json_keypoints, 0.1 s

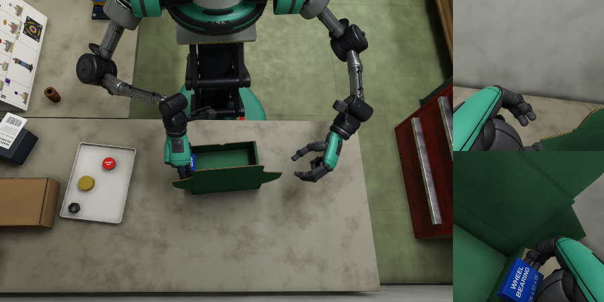R 508 -128 106, 0 0 -100, 100 -1 0, 51, tips 15 13 124, 24 79 125, 6 79 125, -10 43 56, -22 42 51. L 575 195 225, 9 -81 -57, -100 -8 -4, 31, tips 15 -24 124, 23 -70 125, 6 -70 125, -10 -40 66, -22 -39 59. Base. Camera 831 -54 1111, -33 5 -94, 7 100 3
{"right": {"points": [508.0, -128.0, 226.0, 472.9, -127.2, 105.9, 544.0, -128.2, 106.1], "thumb": [14.8, 12.6, 124.3], "index": [24.2, 78.8, 125.2], "middle": [5.9, 78.8, 125.2], "ring": [-10.0, 43.1, 55.8], "little": [-21.9, 41.9, 50.6]}, "left": {"points": [563.6, 292.8, 293.7, 549.2, 193.0, 223.8, 600.2, 197.2, 226.0], "thumb": [15.3, -23.6, 124.0], "index": [23.4, -69.9, 125.5], "middle": [6.3, -69.7, 125.2], "ring": [-9.9, -40.2, 66.0], "little": [-21.7, -39.0, 59.3]}, "base": [0.0, 0.0, 0.000]}

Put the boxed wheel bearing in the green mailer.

{"right": {"points": [506.7, -75.2, 225.5, 478.6, -75.6, 105.5, 535.1, -74.4, 105.6], "thumb": [15.4, 27.6, 122.5], "index": [23.5, 70.5, 124.2], "middle": [6.3, 71.3, 123.1], "ring": [-10.3, 42.5, 56.1], "little": [-21.5, 41.9, 50.5]}, "left": {"points": [563.5, 292.8, 293.6, 549.1, 192.9, 223.9, 600.0, 197.2, 226.1], "thumb": [15.4, -23.4, 124.0], "index": [23.6, -69.6, 126.0], "middle": [6.3, -70.3, 125.9], "ring": [-10.4, -40.2, 66.3], "little": [-21.5, -39.1, 59.2]}, "base": [-0.1, 0.0, 0.000]}
